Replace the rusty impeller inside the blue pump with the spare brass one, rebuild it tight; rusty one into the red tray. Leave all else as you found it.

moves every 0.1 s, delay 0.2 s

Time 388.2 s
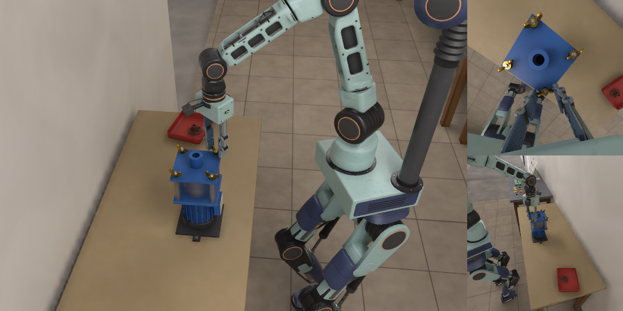C541 R482731525500600500435500576040e559622541

R500503499501554500500e500499493
R500503500501554501500
R500503500501554501500
R500503500501553500500
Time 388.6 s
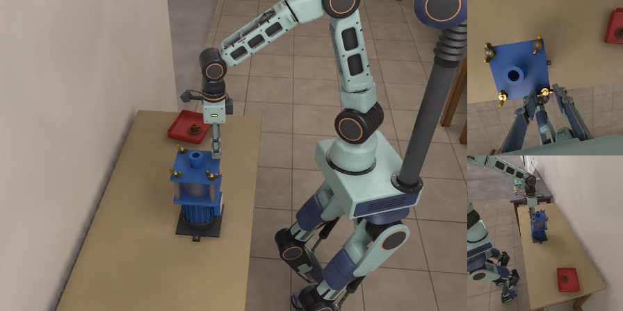C541 R482731525500600500507500600040e559621538

R500503500500553500500
R500503499500552500500
R499503499500553500500
R499503500500553500500
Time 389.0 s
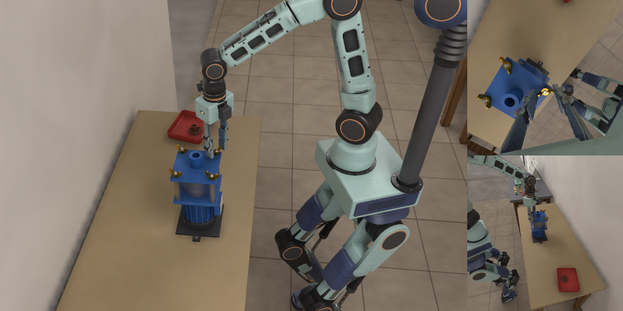C541 R482731525500600500582501557040e560620534

R499502500500553500500
R499502500500553500500
R500501500500552500500
R499501500500553500500
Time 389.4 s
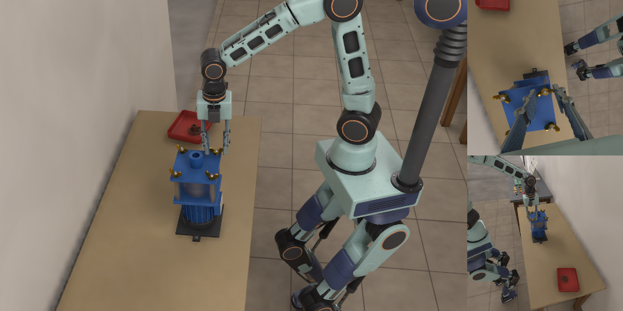C541 R482731525500600500598500481040e560620532

R499500500500551500500e499500500
R499500500500544500500
R500500500500535500513
R500500499501520500500
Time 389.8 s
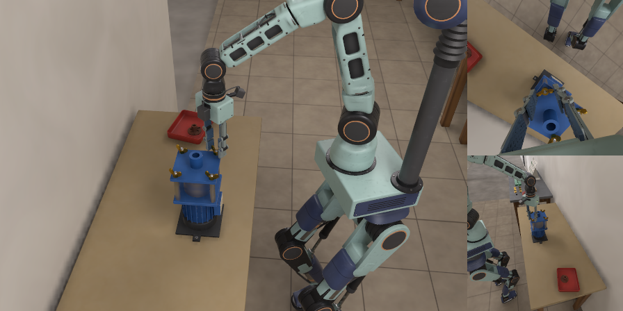C541 R482731525500600500564500423040e560620531

R500500500
R500500500500501500500
R500500500499497500500
R500500500500483500500
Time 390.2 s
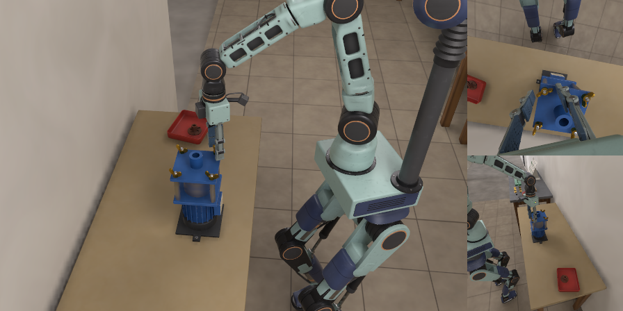C541 R482731525500600500535500406053e560620531

R500500500500467500500
R500500500500455500500
R500500501500448500500
R500500500500447499500
